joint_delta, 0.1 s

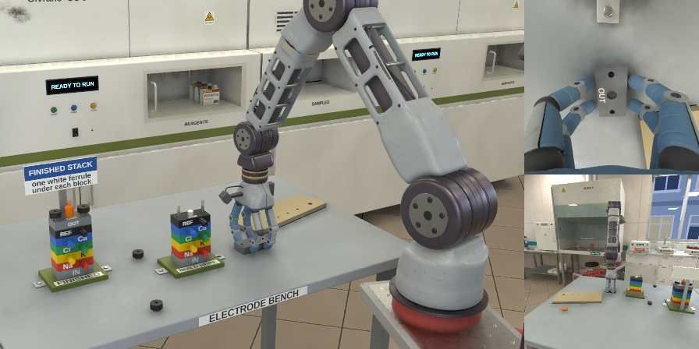R joints 62 35 115 0 29 6, 523 -438 20, 0 0 -100, 39 -92 0, 42, tips 19 -29 147, 18 29 147, -18 31 147, -18 -31 147. Torso joints 398. Base. Camera 900 1036 699, -24 -91 -32, -97 25 3

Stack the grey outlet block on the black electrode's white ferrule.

R500503501500496500489t500506500i500494500m500495500r500505500
